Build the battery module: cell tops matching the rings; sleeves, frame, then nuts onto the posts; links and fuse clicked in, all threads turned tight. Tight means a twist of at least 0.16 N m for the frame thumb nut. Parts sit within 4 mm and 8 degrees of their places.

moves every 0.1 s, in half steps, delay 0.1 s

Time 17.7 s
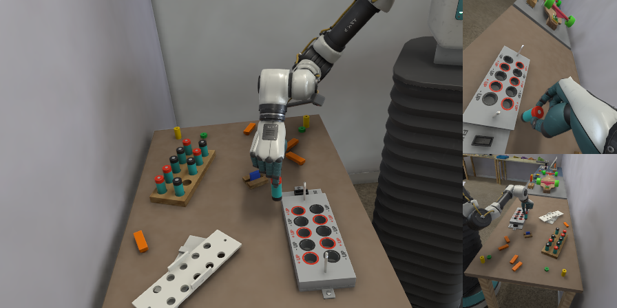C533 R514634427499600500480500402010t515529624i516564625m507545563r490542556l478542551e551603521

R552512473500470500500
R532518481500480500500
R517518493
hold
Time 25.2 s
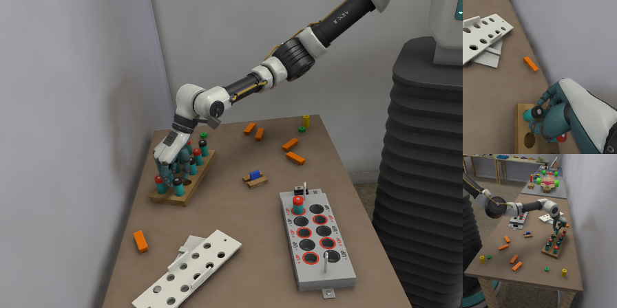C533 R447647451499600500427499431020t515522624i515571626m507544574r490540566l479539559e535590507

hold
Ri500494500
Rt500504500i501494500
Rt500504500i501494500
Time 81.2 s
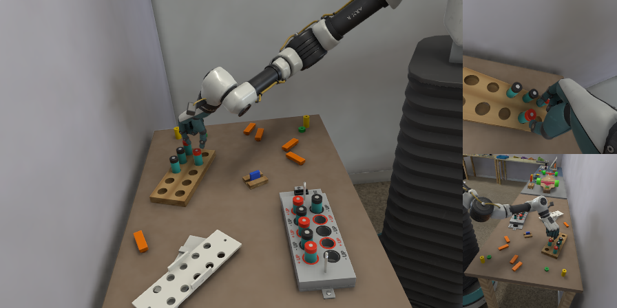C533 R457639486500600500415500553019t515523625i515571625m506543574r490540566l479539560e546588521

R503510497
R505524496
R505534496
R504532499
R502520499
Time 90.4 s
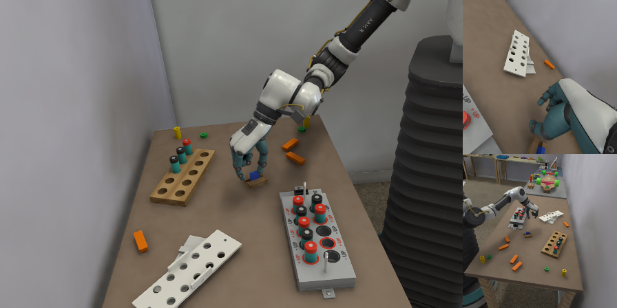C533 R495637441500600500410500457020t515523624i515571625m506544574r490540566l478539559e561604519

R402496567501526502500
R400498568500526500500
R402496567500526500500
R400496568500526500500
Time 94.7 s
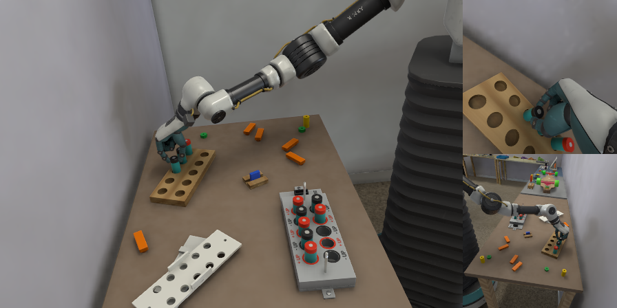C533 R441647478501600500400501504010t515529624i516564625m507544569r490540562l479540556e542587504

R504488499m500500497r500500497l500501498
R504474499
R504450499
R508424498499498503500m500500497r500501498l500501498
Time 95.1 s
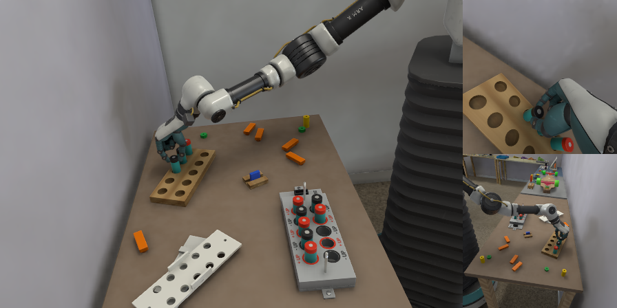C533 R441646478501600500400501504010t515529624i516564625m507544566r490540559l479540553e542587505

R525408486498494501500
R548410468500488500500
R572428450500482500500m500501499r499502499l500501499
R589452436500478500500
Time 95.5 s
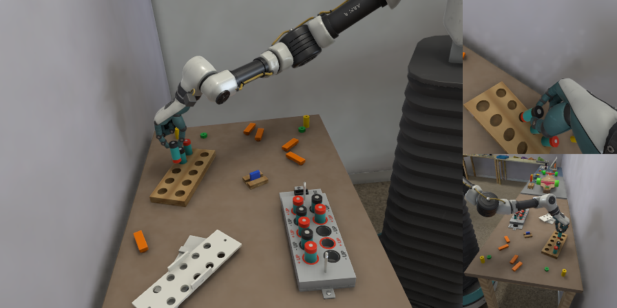C533 R445631475500600500400500500010t515529624i516564625m507544563r491541557l478541551e541583516

R595474430499476498500
R598488425499476498500
R598492425499476498500
R600494424499476498500
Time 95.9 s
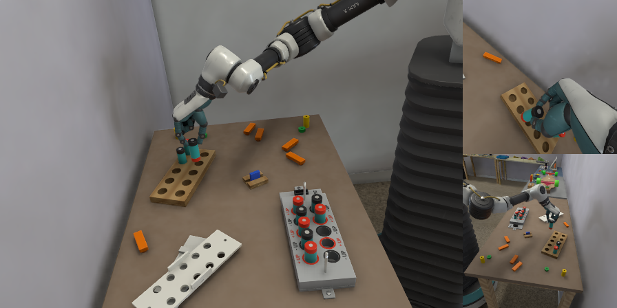C533 R462624462499600500401499485010t515529624i516564625m507545563r490542556l478542551e542581526

R598494425499476498500
R598494425500476500500
R596492425500476500500
R596494427500474500500t503514496r500501500
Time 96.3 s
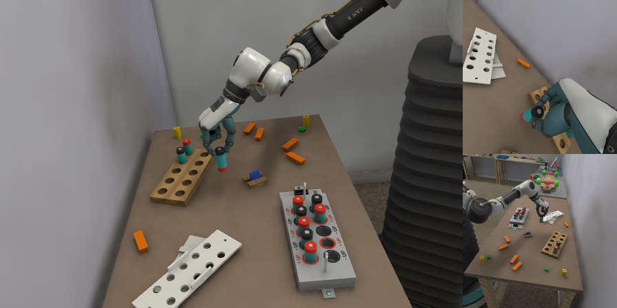C533 R481624447500600500405500469010t515529624i516564625m507545563r490542556l478542551e548590522

R596492425499474498500
R598494425500476500500
R598492425500476500500
R598494427500476500500
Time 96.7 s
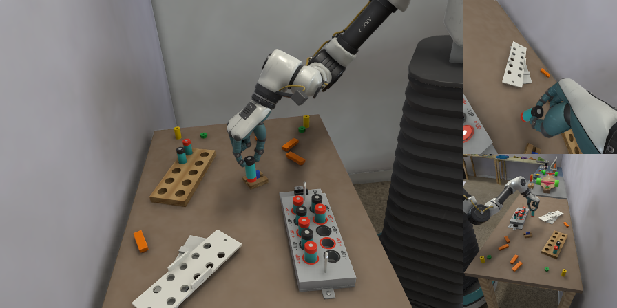C533 R500623432500600500412500453010t516529624i516564625m507545563r490543556l478542551e559604509

R596494427500476500500
R598494425500476500500
R596502427500476500500
R595514428499476498500
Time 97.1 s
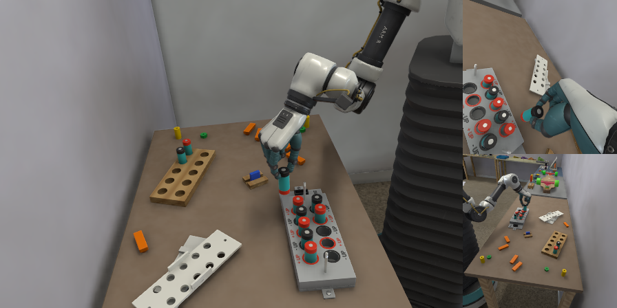C533 R518622418499600500420499440010t516529624i516564625m507545563r490543556l478542551e577614490

R583538438501478497500
R564562452500484500500
R541570472500490500500
R520560490
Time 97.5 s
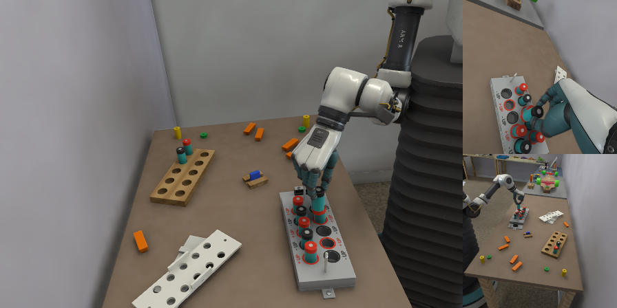C533 R534629405500600500430500429010t516529624i516564625m507545563r490543556l478542551e595617477

R506534498
R503514501
hold
hold
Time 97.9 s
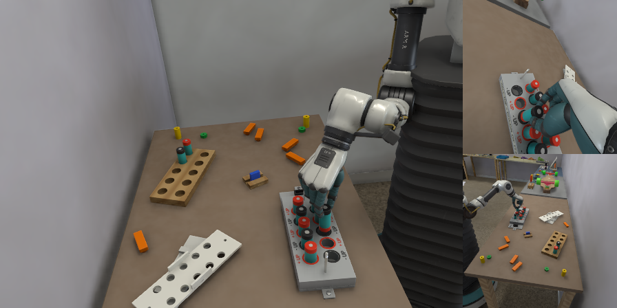C533 R537638404500600500431500427010t516529624i516564625m507545563r490543556l478542551e599618479

R502496499
hold
R500500500501500502500t501513497
R500502500
R500508500501500502500
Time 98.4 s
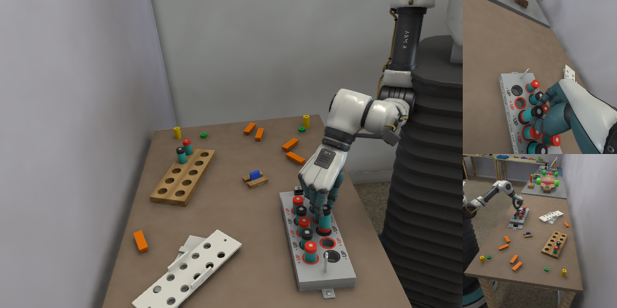C533 R536639404500600500431500427010t516529624i516564625m507545563r490543556l478542551e599618479

R502512499
R502518499
R502524499
R502526499
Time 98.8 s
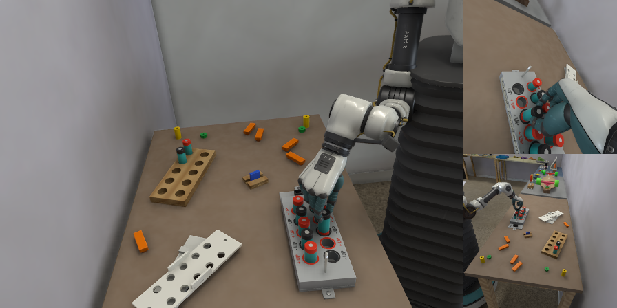C533 R536642403499600500431500427010t516529624i516564625m507545563r490543556l478542551e600618480

R503522501
R503512501
hold
hold
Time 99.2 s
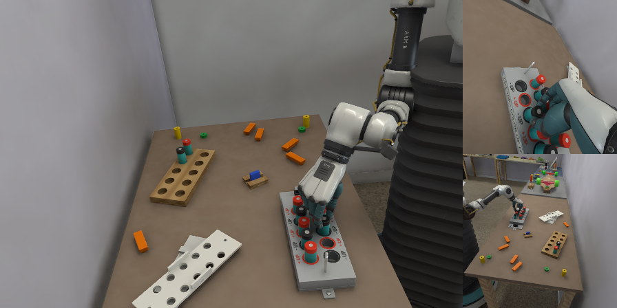C533 R536646403499600500431500428010t516529624i516564625m507545563r490543556l478542551e601619481

Rt500510497i501490497
Rt500504499i500497499
R502496499t500499500i500501500
Rt500497500i500503500
Rt500495500i500504500
Rt500494500i500505500m500499505r500498503l500498503
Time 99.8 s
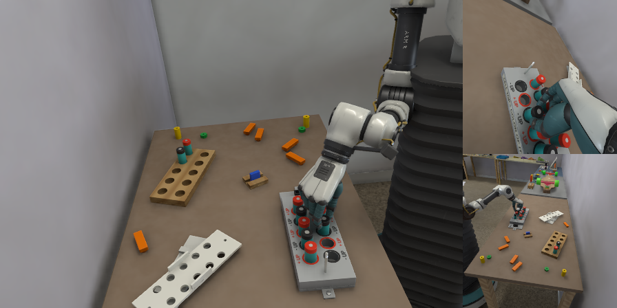C533 R536646403499600500431500427014t516527624i515567625m507545563r490543556l478542551e601619481

Rt499496500m500499506r500497504l500499503
Ri500502500m500500506r500499505l501498506
R502494499m499500506r500499503l501499503
R502482499m499500505l501498504
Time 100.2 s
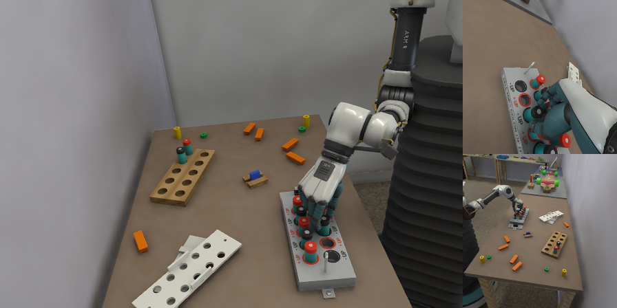C533 R536646403499600500431500427020t515522624i515571625m507544569r490541561l478540555e601619481

R501468502m500500502r500500502
R490456514500506500500m500500502r500500502l500499502
R474452531500514500500m500500502r500500502l500500502
R451460556500526500500r500500502
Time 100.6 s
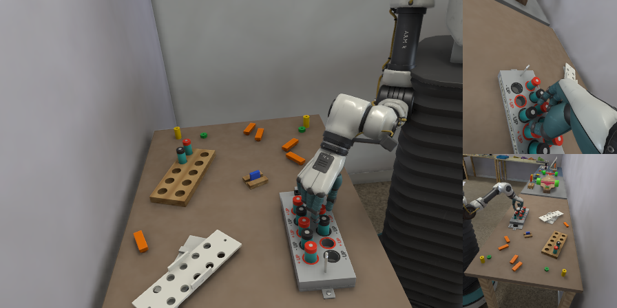C533 R535640405499600500429500429020t515522624i515572625m506544573r490540563l479539558e600618481

R435476573500536500500r500500502
R424488585500540500500r500500502
R424494585500542500500
R424496585501542502500
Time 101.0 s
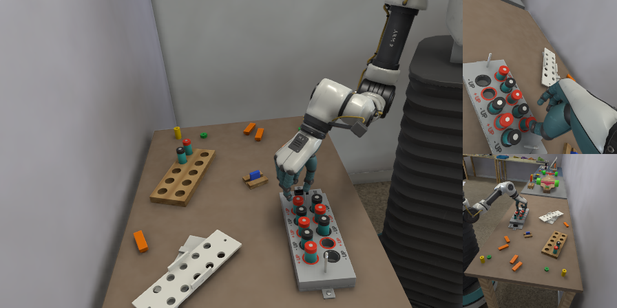C533 R522636419500600500415500448020t515522624i515572625m506544574r490540565l478539559e588618491

R424498585501542502500
R424498585500540500500
R424496585500540500500
R426496584500542500500
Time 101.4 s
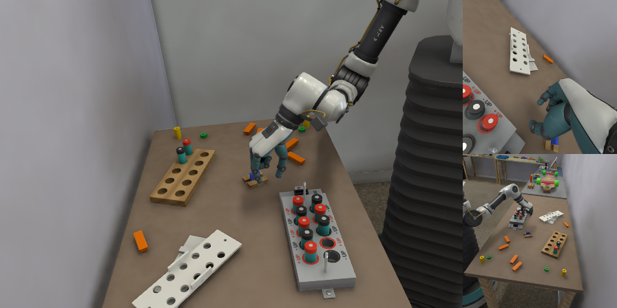C533 R507637436500600500404500473020t515522624i515572625m506544574r490540566l478539559e574613506

R426496583500542500500
R424496583500542500500
R424496585501542502500
R424496585503542501500
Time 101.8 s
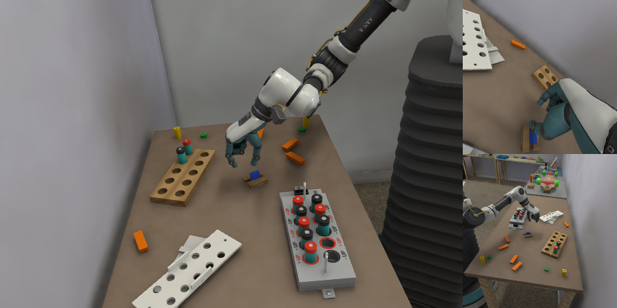C533 R491636453500600499400500502020t515522624i515572625m506544574r490540566l478539559e561603519

R426496584502540499500
R424496585500540500500
R424498585500542500500
R426496583500542500500
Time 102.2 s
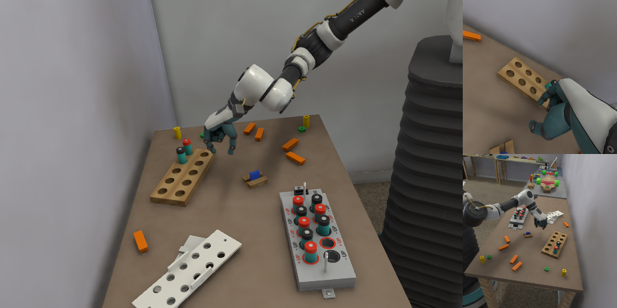C533 R476637470500600500404500529020t515522624i515572625m506544574r490540566l478539559e551591528

R426496583501542502500
R424496583501540502500
R426498583500540500500
R427500582500540500500
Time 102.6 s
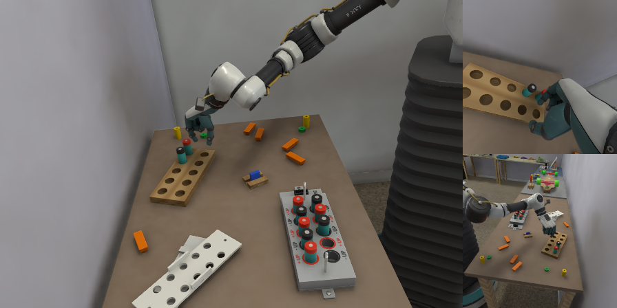C533 R461637487500600499416500555020t515522624i515572625m506544574r490540566l478539559e546585527

R436504575503536501500
R454512554503526501500
R472514532503516501500
R492510513
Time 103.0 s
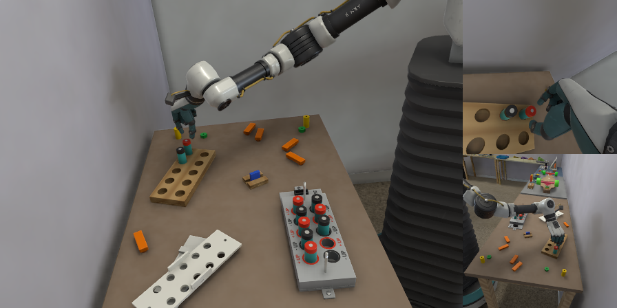C533 R449638501500600500430501572020t515522624i515572625m506544574r490540566l478539559e542585517

R499500503501502502500
hold
R504496499500500500500
hold
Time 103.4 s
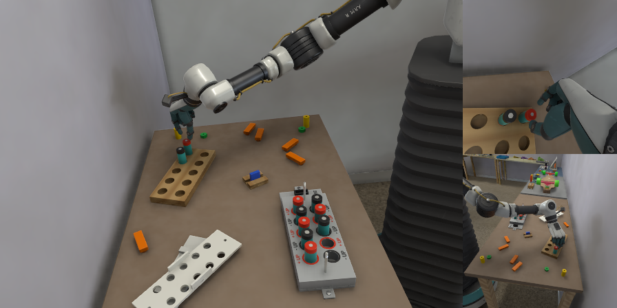C533 R448640501500600500432500573020t515522624i515572625m506544574r490540566l478539559e542585514

hold
R504510499
R503524497
R505534496
R504530499
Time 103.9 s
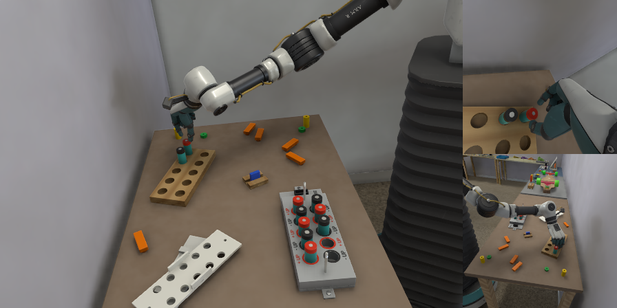C533 R448642501500600500432500573020t515522624i515572625m506544574r490540566l478539559e542586512

R504518501
R504504501
hold
Rt500505500i500495500
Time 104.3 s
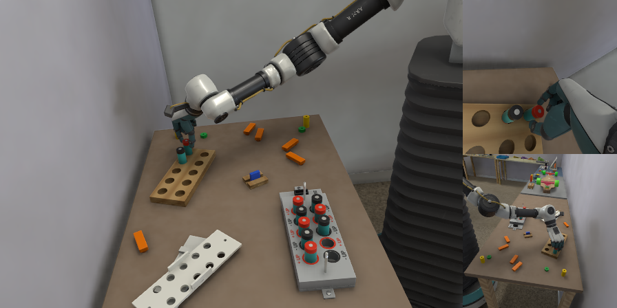C533 R448647501500600500432500573020t515522624i515572625m506544574r490540566l478539559e543588509

hold
R502496499t500505500i500495500
Rt500504500i500494500
Rt500504500
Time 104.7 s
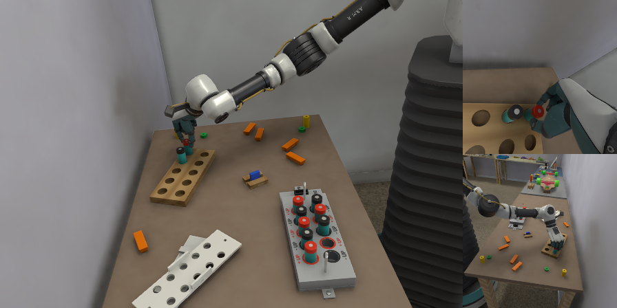C533 R448647501500600500432500573014t515527624i515567626m506544574r490540566l478539559e543588509

R504496501t500504500i500499500
Rt500504499i500495499
Rt500509497i501489497m500500497r500500497l501501498
Rt501513496i502484495
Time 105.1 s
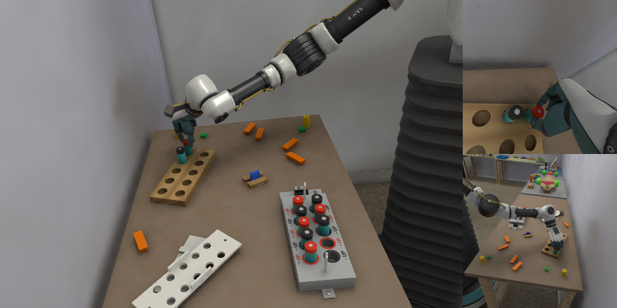C533 R448647501500600500432500573011t515529625i515565626m506544574r490540566l478539559e543588509

Rt501514496m500500497r500500497l501501497
Rt501515496i502485495m500500497r500500497
Rm500500497l500500498
Rm500500497r500500497l500500498
hold
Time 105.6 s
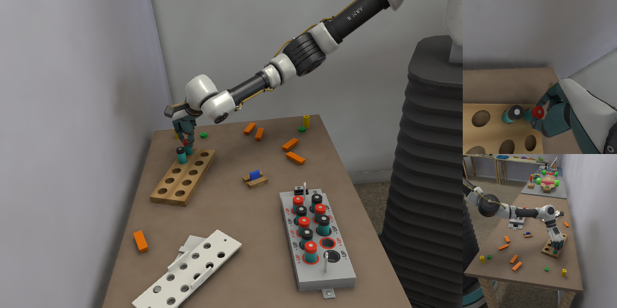C533 R448647501500600500432500573010t515529624i515564625m506544569r490540562l479540556e543588509

R504488501m500500497r500501497l500501498
R504476501
R505452496m500500497r500501497l500501498
R509428489500498500500
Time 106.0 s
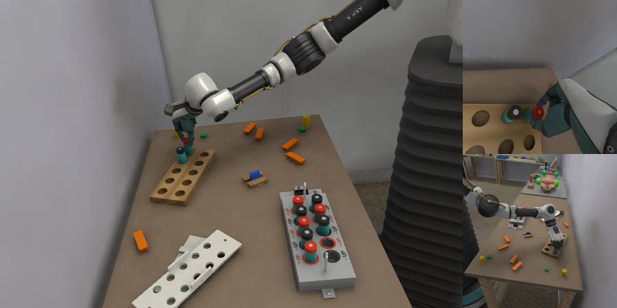C533 R448645501500600500432500573010t515529624i515564625m506544566r490541558l479541553e543588510

R524420469500492500500m500500497r500501498l500501498
R543426444500486500500
R559444420500482500500
R565464408499480498500m500501499r499501499
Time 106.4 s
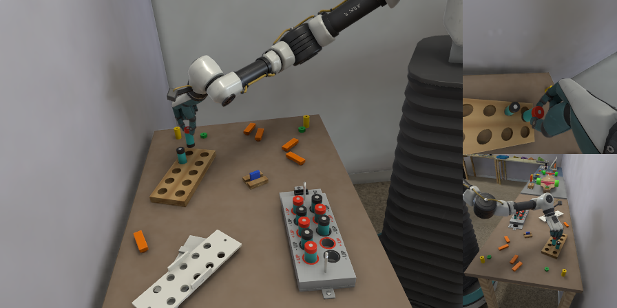C533 R453631493500600500427500569010t515529624i515564625m506544563r490542556l478542551e542584519

R568480403499478498500
R570488402499476498500
R571490402500474500500
R570490402500474500500
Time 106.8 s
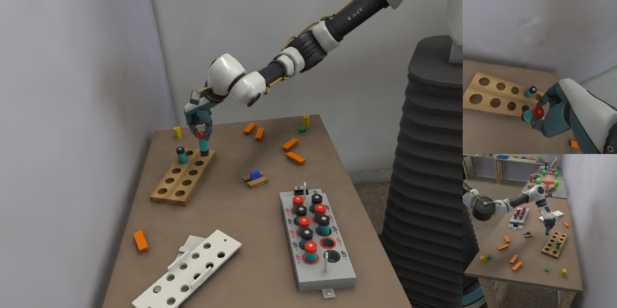C533 R466628475500600500418500557010t515529624i515564625m506545562r490543556l478542551e545589517

R570492404500472500500
R572490404500470500500
R575492405500468500500
R573490407499466498500
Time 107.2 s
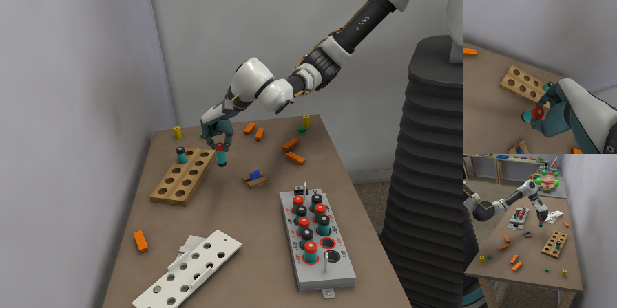C533 R480626456500600500408499540010t515529624i515564625m506545562r490543556l478542551e552599507

R576492409499464498500
R576490409500462500500
R577490412500460500500
R576490417498460501500
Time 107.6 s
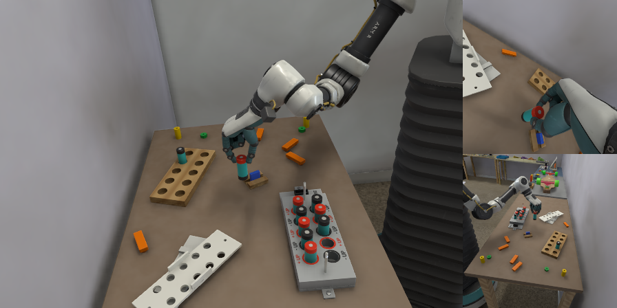C533 R494625437500600501401500516010t515529624i515564625m506545562r490543556l478542551e563607494

R574492422498458501500
R571492427500458500500
R568490430499458498500
R567490434499460498500
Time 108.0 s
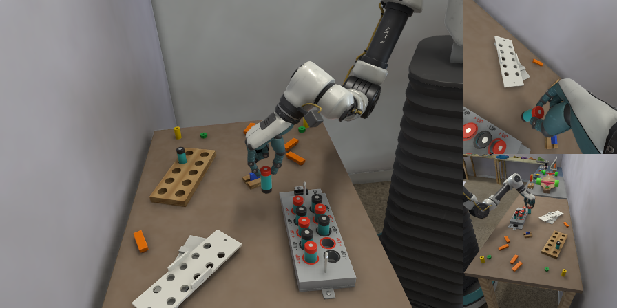C533 R508624422500600501401500488010t515529624i515564625m506545562r490543556l478542551e575612483

R566492437498458501500
R565492441498458501500
R563492442498458501500
R562494445500460500500
